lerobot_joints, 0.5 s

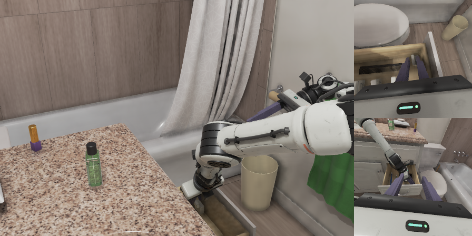R joints 44 24 -49 73 -78 52 -66, 572 20 337, 19 89 -42, 98 -21 0, 62. L joints 61 19 -119 45 -124 13 69, 639 194 69, 55 -16 -82, -3 -98 17, 23. Torso joints 327. Camera -261 713 900, 80 -40 -45, -45 -89 0
{"right_j1.pos": 44.5, "right_j2.pos": 24.5, "right_j3.pos": -48.9, "right_j4.pos": 72.5, "right_j5.pos": -77.7, "right_j6.pos": 52.0, "right_j7.pos": -65.9, "right_grip.pos": 49, "left_j1.pos": 61.4, "left_j2.pos": 19.1, "left_j3.pos": -119.0, "left_j4.pos": 45.4, "left_j5.pos": -124.0, "left_j6.pos": 13.2, "left_j7.pos": 69.0, "left_grip.pos": 18, "t1.pos": 327.0}

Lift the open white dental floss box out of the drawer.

{"right_j1.pos": 44.5, "right_j2.pos": 24.5, "right_j3.pos": -48.9, "right_j4.pos": 72.5, "right_j5.pos": -77.7, "right_j6.pos": 52.0, "right_j7.pos": -66.0, "right_grip.pos": 49, "left_j1.pos": 58.7, "left_j2.pos": 14.5, "left_j3.pos": -121.6, "left_j4.pos": 36.3, "left_j5.pos": -117.2, "left_j6.pos": 8.7, "left_j7.pos": 64.8, "left_grip.pos": 18, "t1.pos": 327.0}
